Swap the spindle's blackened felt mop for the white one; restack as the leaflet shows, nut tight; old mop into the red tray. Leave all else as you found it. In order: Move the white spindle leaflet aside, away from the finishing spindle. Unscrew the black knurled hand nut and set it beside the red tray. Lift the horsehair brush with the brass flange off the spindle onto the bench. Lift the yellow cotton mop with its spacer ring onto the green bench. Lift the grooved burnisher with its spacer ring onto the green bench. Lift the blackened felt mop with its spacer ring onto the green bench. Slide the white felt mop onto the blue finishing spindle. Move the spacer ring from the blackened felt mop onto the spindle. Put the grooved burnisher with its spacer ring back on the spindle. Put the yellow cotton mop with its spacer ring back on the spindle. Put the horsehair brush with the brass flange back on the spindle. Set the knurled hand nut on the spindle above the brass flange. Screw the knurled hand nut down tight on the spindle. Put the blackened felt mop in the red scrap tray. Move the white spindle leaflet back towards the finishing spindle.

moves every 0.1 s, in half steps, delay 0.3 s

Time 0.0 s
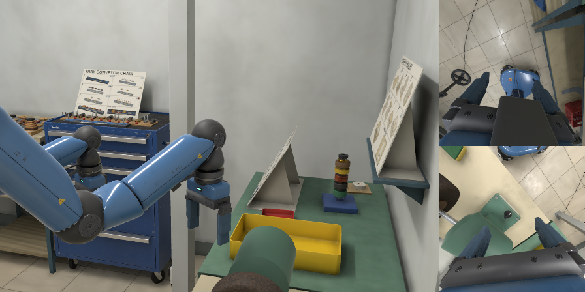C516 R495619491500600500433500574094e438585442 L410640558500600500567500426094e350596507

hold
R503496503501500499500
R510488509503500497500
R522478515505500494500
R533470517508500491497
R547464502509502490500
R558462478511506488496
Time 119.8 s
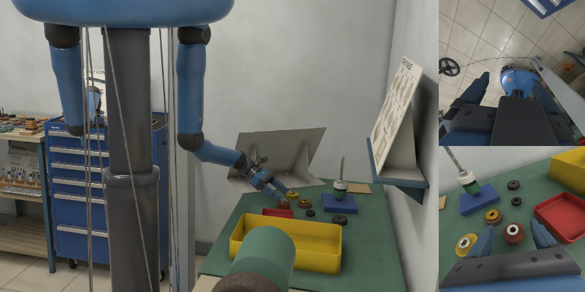C516 R566671680576549458451500413074e475604652 L361642752500600500599500513094e368598673

R513526496500500500491
R513528494
R513528494500500502490
R511520495
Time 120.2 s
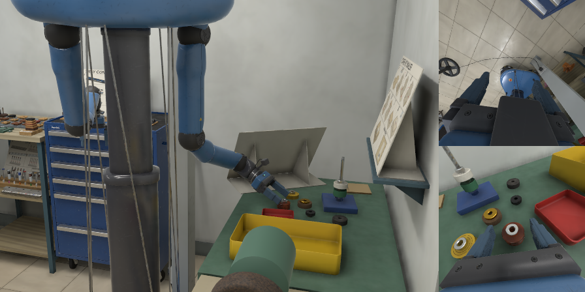C516 R567674679576549458451500413074e476604653 L361642752500600500599500513094e368598673

R505514497
R502506498
hold
hold
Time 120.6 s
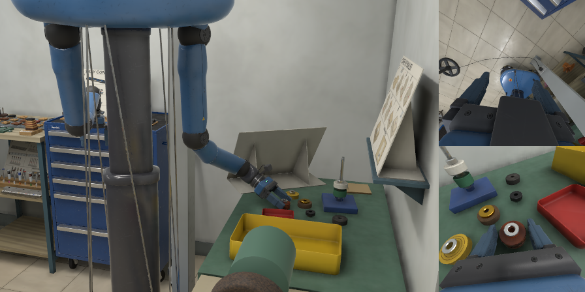C516 R570680678576550457451500413064e480604657 L361642752500600500599500513094e368598673

R500500500500500500480
hold
hold
hold
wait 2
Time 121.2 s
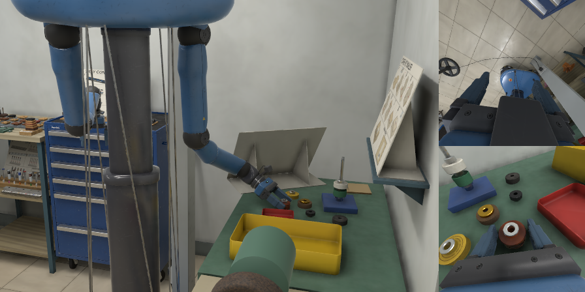C516 R570680678576550457451500413064e480604657 L361642752500600500599500513094e368598673

hold
R500498500502500500492
hold
hold
hold
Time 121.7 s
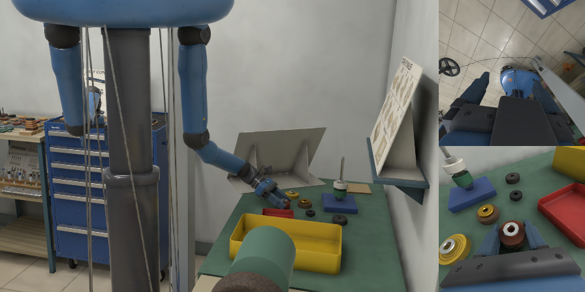C516 R570680678576550458451500413051e480604657 L361642752500600500599500513094e368598673

R498490500
R500478500
R508462499500498500500
R516448500498494498500
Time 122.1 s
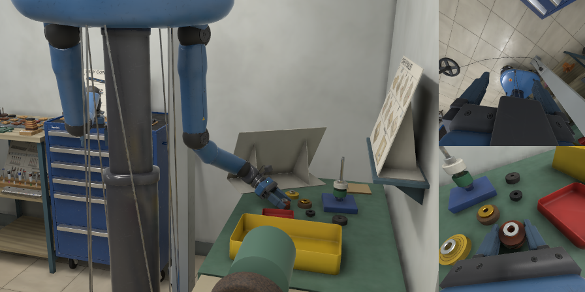C516 R570679678576550458451500413051e479604656 L361642752500600500599500513094e368598673

R528434502498490498500
R540428503500488500500
R552426505500486500500
R556428504500484500500
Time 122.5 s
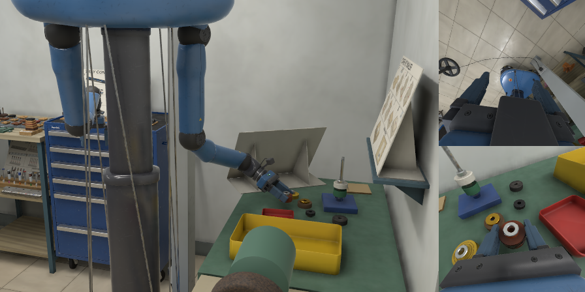C516 R574668679577550461455500411051e475604653 L361642752500600500599500513094e368598673

R558428504500482498500
R558428506500482498500
R558428506498482500500
R558428506498482500500
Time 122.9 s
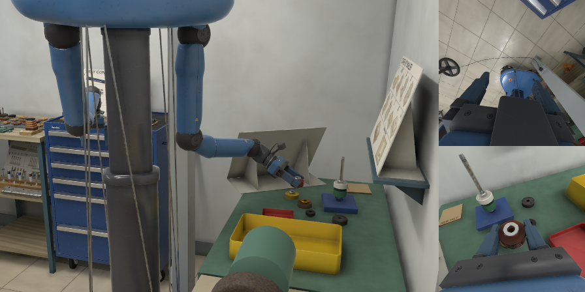C516 R586652680581550471466500406051e474604652 L361642752500600500599500513094e368598673

R558428506500482498500
R558430506500482498500
R552436505500484500500
R542446504500486500500
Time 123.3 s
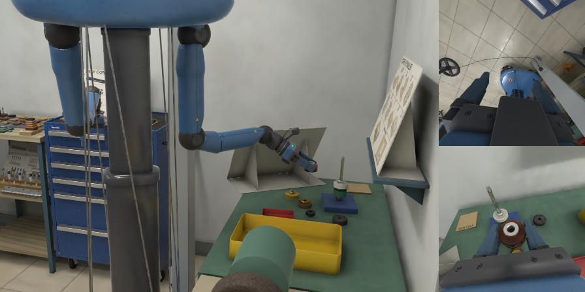C516 R599637681585550482479500402051e478604655 L361642752500600500599500513094e368598673

R530460502500490500500
R518476500500494500500
R508488501
hold
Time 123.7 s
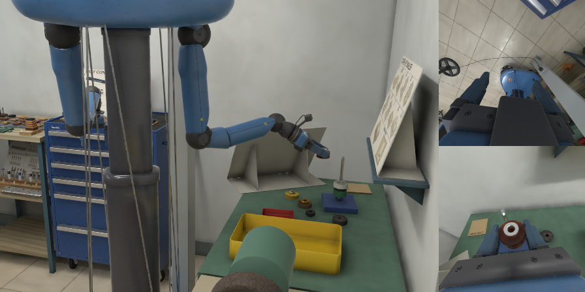C516 R608625682586550491490500401051e484604657 L361642752500600500599500513094e368598673

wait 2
R500500500
R506500501
R518498502
R535498507
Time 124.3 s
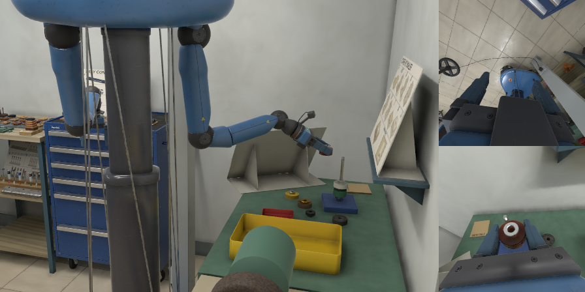C516 R609623682586550492491500400051e484604658 L361642752500600500599500513094e368598673

R555500510
R563502511
R561502510
R547504509
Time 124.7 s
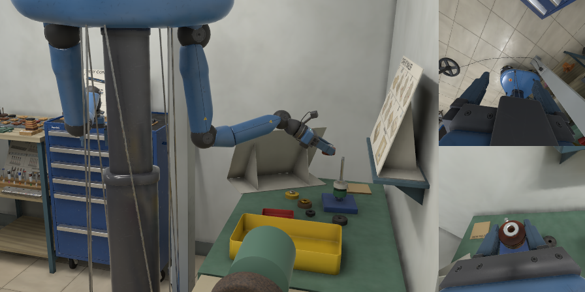C516 R615623683586550492491500400051e492603660 L361642751500600500599500513094e368598673

R525510506
R508516501
R500522500
R498534500
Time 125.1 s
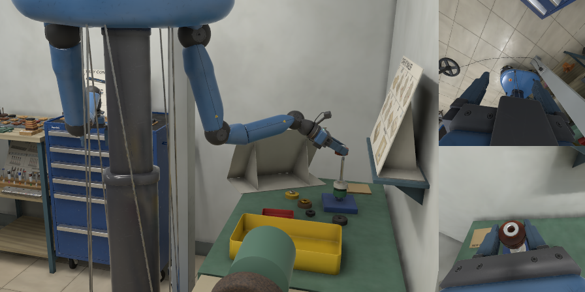C516 R627625685586550492491500400051e501601663 L361642752500600500599500513094e368598673

R500550500
R500564500
R500570500
R500566500
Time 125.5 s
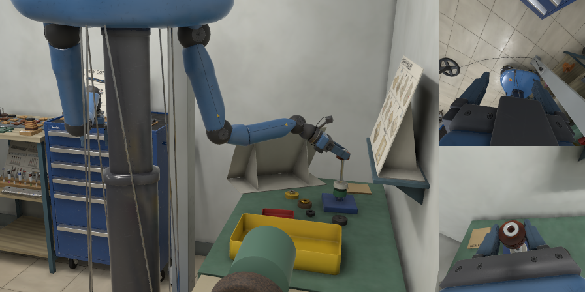C516 R627630685586550492491500400051e501601663 L361642752500600500599500513094e368598673

R498558500
R498544500
R498526500
R500512500500500500514
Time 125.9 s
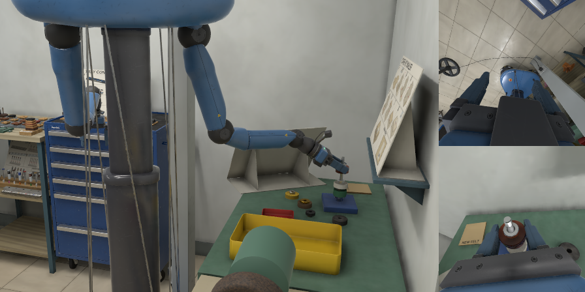C516 R628646685586550492491500400051e503600664 L361642752500600500599500513094e368598673

hold
hold
hold
hold
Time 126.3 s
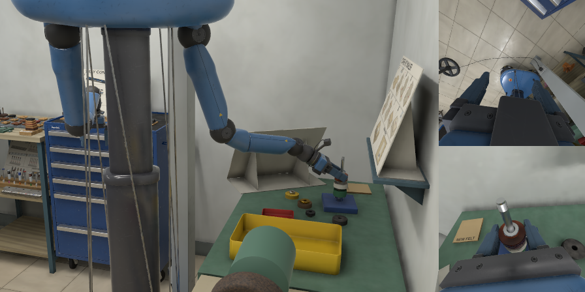C516 R628652685587549492491500400051e504600664 L361642752500600500599500513094e368598673

hold
hold
hold
R486498500
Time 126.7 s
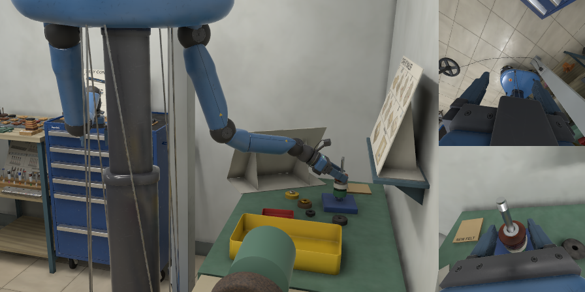C516 R628652685587550492491500400065e504600664 L361642752500600500599500513094e368598673

R469496502
R449494507
R430496513500502498504
R419506519499502494500
R417516529499502490508
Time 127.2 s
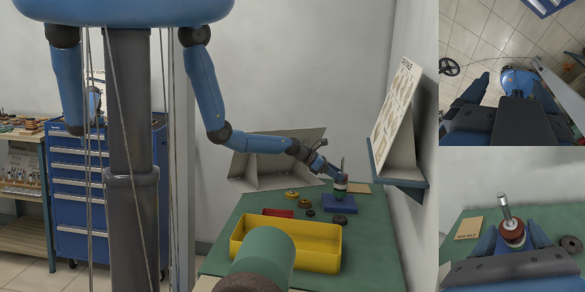C516 R621651686586550492491500400065e498602663 L361642752500600500599500513094e368598673

R418532537499498494500
R421544544500492498503
R423550546500488502500
R425552548499486504503
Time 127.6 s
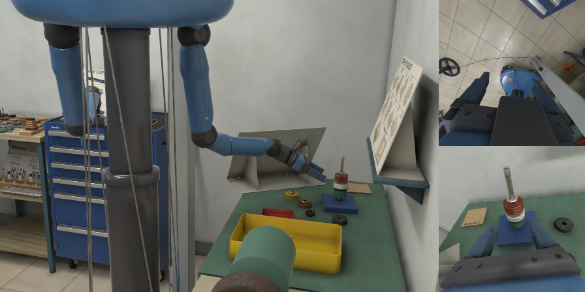C516 R603654692589545491490500400073e485604659 L361642752500600500599500513094e368598673

R429550547501486506500
R434546541501486506500
R452534530499488504500
R469522518499492504500
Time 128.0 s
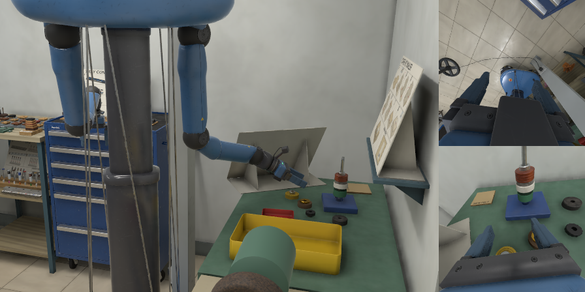C516 R588664701588547499499500400079e480604657 L361642752500600500599500513094e368598673

R486510510
hold
hold
hold
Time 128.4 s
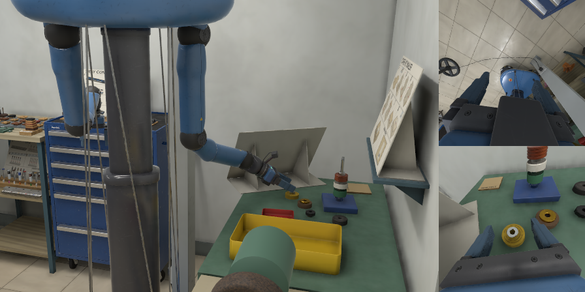C516 R578671707587550505506500400079e478604655 L361642752500600500599500513094e368598673

R502504500
R506510501500500500496
R510518501
R514526502500500500493
R514530500
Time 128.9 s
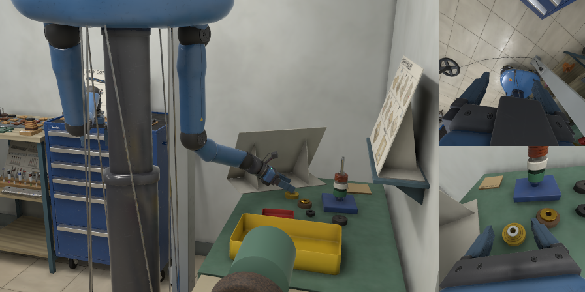C516 R579671707587550505506500400079e478604655 L361642752500600500599500513094e368598673

R514528502500500500495
R510520501
R506512501
hold
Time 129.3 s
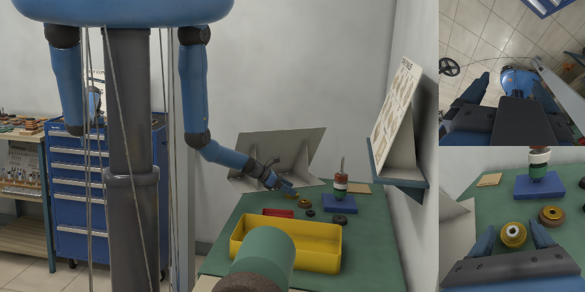C516 R582677708587550505506500400070e483604660 L361642752500600500599500513094e368598673

R502500498
R500500498500500500480
R500500500
hold
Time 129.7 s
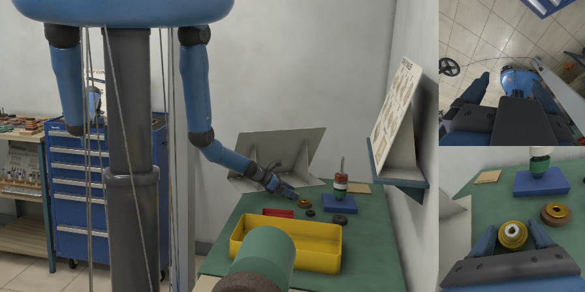C516 R583680708587550505506500400070e485604661 L361642752500600500599500513094e368598673

hold
R500500500500500500492
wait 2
R500492500
R500480500
R505462497
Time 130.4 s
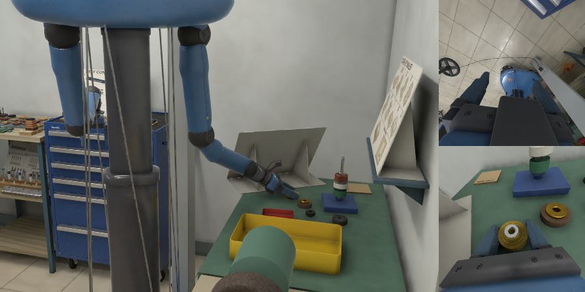C516 R583680708587550505506500400057e485604661 L361642752500600500599500513094e368598673

R511448493500502500500
R520436489500504500500
R526428485500504500500
R533426480500506500500
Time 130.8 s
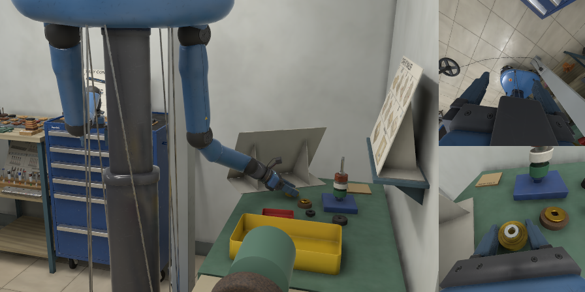C516 R584675708587550505506500400057e482604659 L361642752500600500599500513094e368598673

R541426477500506498500
R543426478500506498500
R541426477500508500500
R541426477500508500500
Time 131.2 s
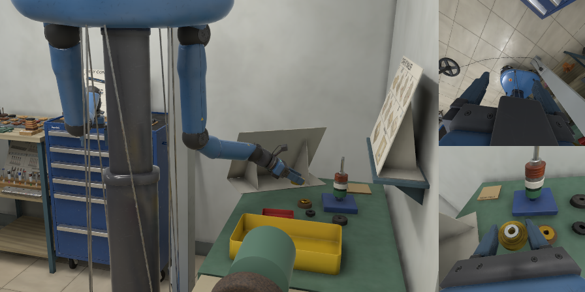C516 R590658704587550502502500400057e479604656 L361642752500600500599500513094e368598673

R542426475500506500500
R542426475498506500500
R541428477498508498500
R537436481500506498500
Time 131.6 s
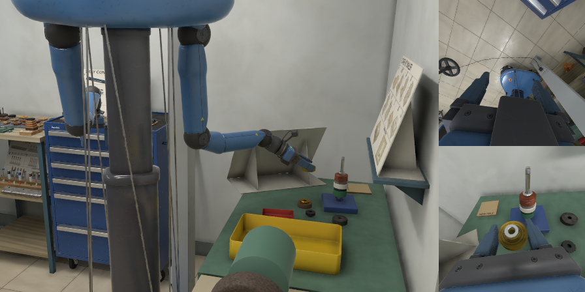C516 R600642699587550498497501400057e482604658 L361642752500600500599500513094e368598673

R530448484500504500500
R520462489500504500500
R511476491
R507488495
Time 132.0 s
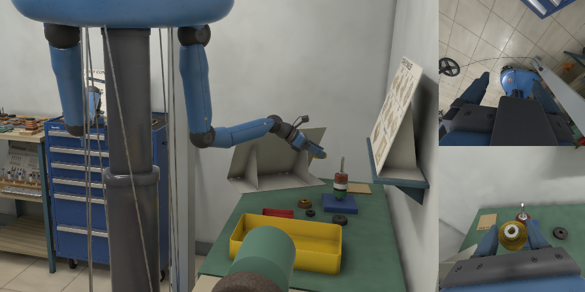C516 R608628694587550494492500400057e488603660 L361642752500600500599500513094e368598673

hold
hold
hold
hold
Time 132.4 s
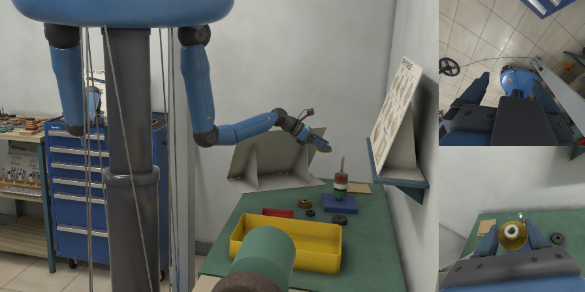C516 R611623693586550492491500400057e489603661 L361642752500600500599500513094e368598673

R511500495
R524500489
R543498482
R558500476
R560502474
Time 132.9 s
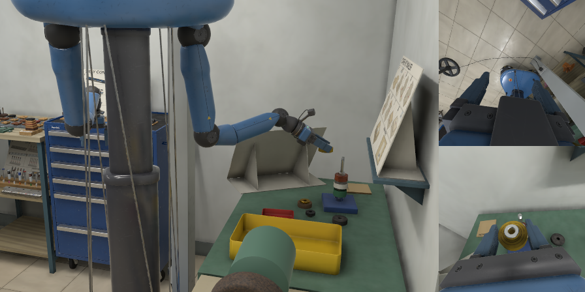C516 R613623692586550492491500400057e491603661 L361642752500600500599500513094e368598673

R552504477
R532508484
R515512492
R505518497
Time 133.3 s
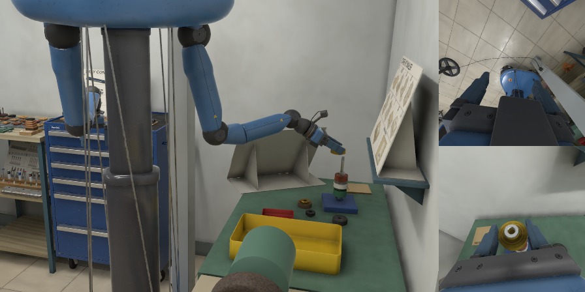C516 R624624687586550492491500400057e498602663 L361642752500600500599500513094e368598673

R500526498
R498542500
R500556500
R500560500
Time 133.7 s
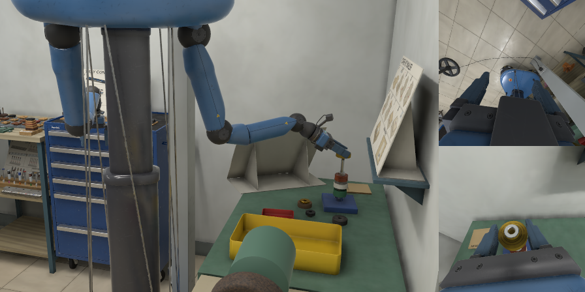C516 R627628685587550492491500400057e501601663 L361642752500600500599500513094e368598673

R500552500
R498534500
R498516500500500500514
hold
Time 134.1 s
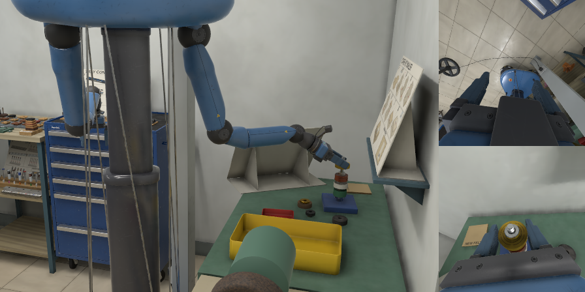C516 R628641685587550492491500400057e502601664 L361642752500600500599500513094e368598673

R500500500
hold
hold
hold
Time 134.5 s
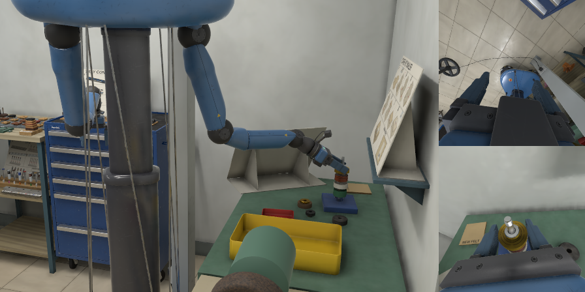C516 R627643685587549492491500400071e502600664 L361642752500600500599500513094e368598673

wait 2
R484498500
R465496501
R445498505
R426506506500500500503
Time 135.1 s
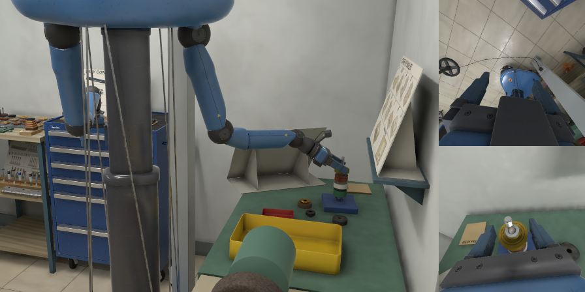C516 R626643685586550492491500400071e501601663 L361642752500600500599500513094e368598673

R419530501
R422554497500502500506
R426572496
R430580496
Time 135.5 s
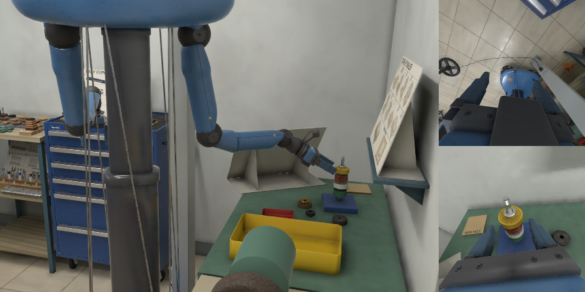C516 R611645686586550492491500400074e488603660 L361642752500600500599500513094e368598673

R432582495
R438574494500500500503
R452556495
R470534498
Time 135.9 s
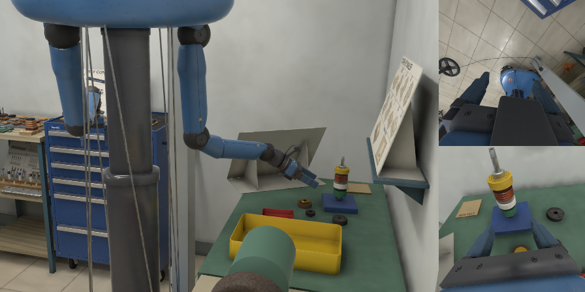C516 R595662685586550491490500401077e479604656 L361642752500600500599500513094e368598673

R486516500
R496506499
hold
hold
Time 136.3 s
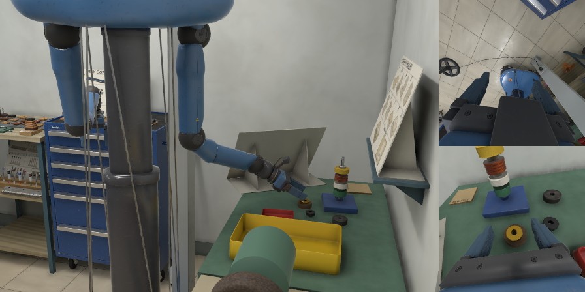C516 R588671685586549491490500400080e476604654 L361642752500600500599500513094e368598673

R502504498
R504510499500500500495
R508518497
R514524498500500500491
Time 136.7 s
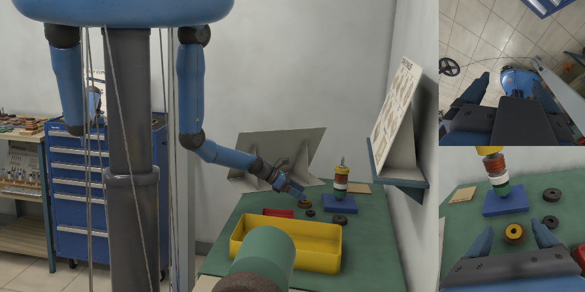C516 R588671685586550491490500400080e477604654 L361642752500600500599500513094e368598673

R516528498
R514528498500500500492
R510522499
R506514499
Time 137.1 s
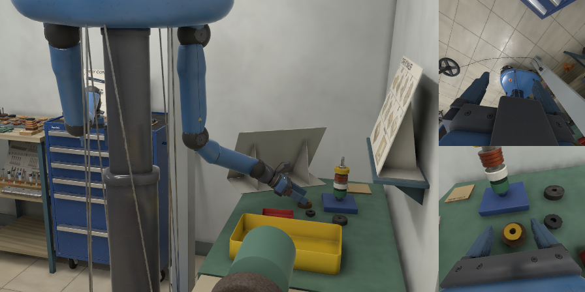C516 R591676684586550491490500401071e481604657 L361642752500600500599500513094e368598673

hold
R500500498
R500500498500500500480
R500500500
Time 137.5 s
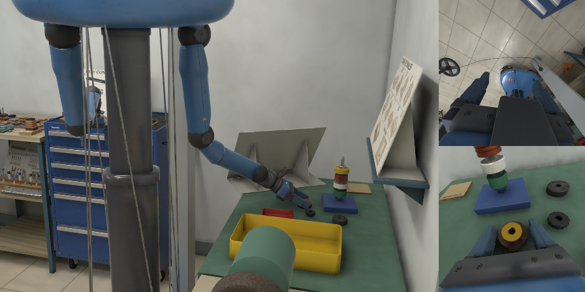C516 R593680684586549491490500401070e484604659 L361642752500600500599500513094e368598673

hold
hold
R500500500500500500492
hold
